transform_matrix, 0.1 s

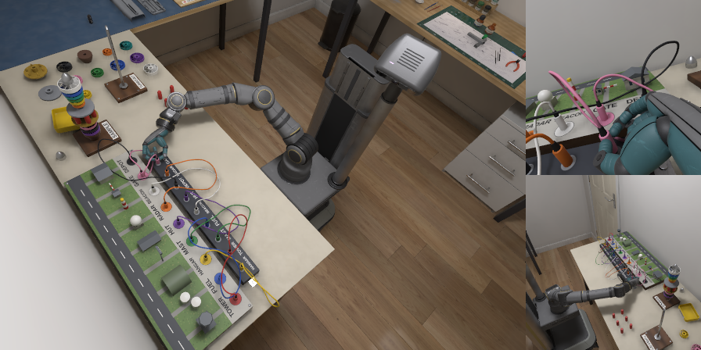R 573 -215 44, 31 81 -49, 93 -38 -4, 2, tips 17 28 92, 16 47 91, 5 38 53. Base. Camera 805 411 987, -43 -33 -84, -75 65 13
matrix: 0.214 0.925 0.314 0.573 0.442 -0.378 0.813 -0.215 0.871 -0.035 -0.490 0.044; gripper: 0.002; thumb: 0.017 0.028 0.092; index: 0.016 0.047 0.091; middle: 0.005 0.038 0.053
base: 0.000 0.000 0.000

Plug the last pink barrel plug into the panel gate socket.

matrix: 0.216 0.925 0.312 0.573 0.441 -0.378 0.814 -0.213 0.871 -0.039 -0.490 0.046; gripper: 0.000; thumb: 0.016 0.039 0.086; index: 0.018 0.038 0.087
